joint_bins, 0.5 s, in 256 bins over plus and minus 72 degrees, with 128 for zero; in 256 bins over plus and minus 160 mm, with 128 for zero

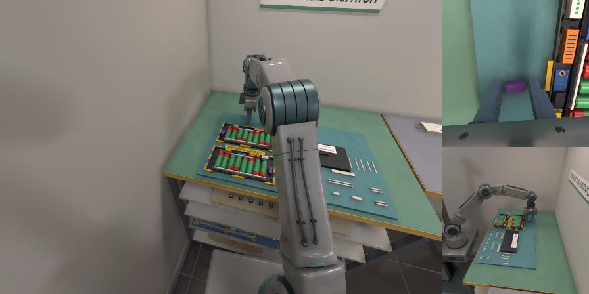R joints -21 41 -11 65 7 74 100, 660 164 31, -1 -1 -100, -100 -2 1, 33. Torso joints 303. Base. Camera 3 165 516, 69 13 -72, 18 -98 0

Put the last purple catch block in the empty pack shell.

128 128 128 128 128 128 128 40 128 128 128 128
